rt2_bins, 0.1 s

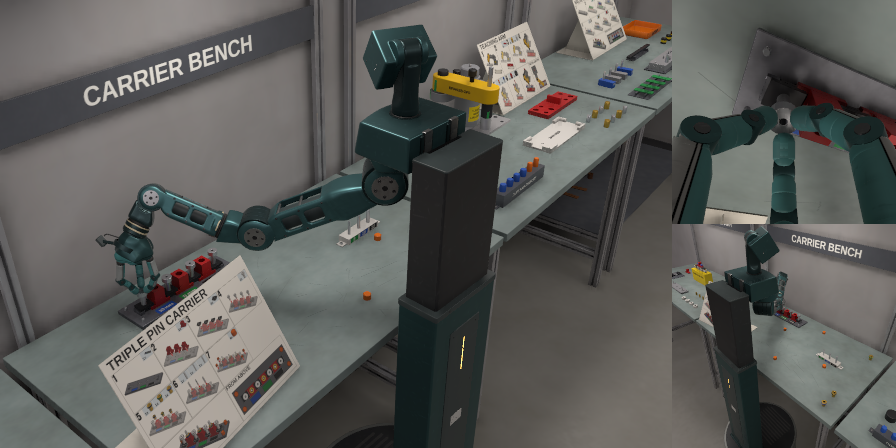R 516 426 85, 0 0 -100, -7 -100 0, 14, tips 0 -15 152, 13 7 152, -14 8 152. Base. Camera -882 1165 1174, 59 -62 -52, -73 -69 -1

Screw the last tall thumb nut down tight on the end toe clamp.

0 128 128 130 128 128 97 230 128 128 128 128 128 128 128 128 128 128 128 128
